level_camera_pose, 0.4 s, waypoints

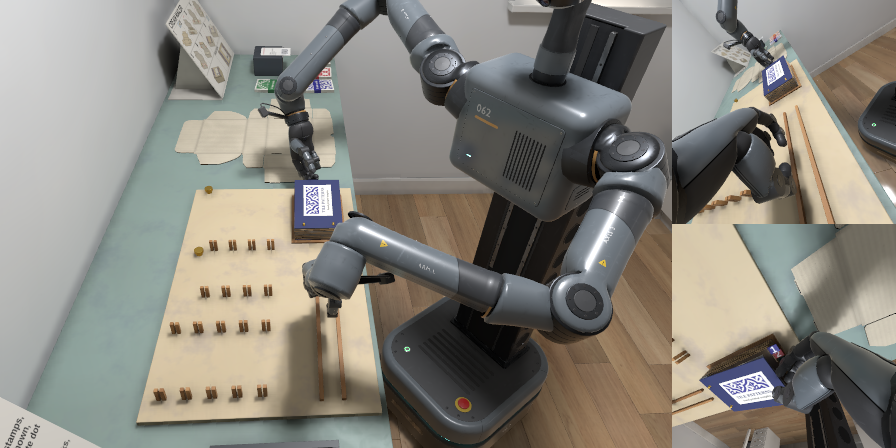R -41 726 1054, 44 26 -86, -6 96 26, 14, tips 16 32 123, 25 62 124, 6 62 124, -13 40 66. L 8 735 628, 2 100 1, 28 1 -96, 12, tips 17 -26 107, 26 -67 109, 6 -44 74, -13 -40 67. Base. Camera 814, 2 65 76, 100 -3 0
R490682514544526414494596526014t500500500i500500500m500500500r500500500 L502684407502600501528501404012t500500500i500500500m500500500r500500500 B500500500

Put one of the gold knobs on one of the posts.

R489678518552531420481595525031t501491500i501508500m500508500 Lt500501500
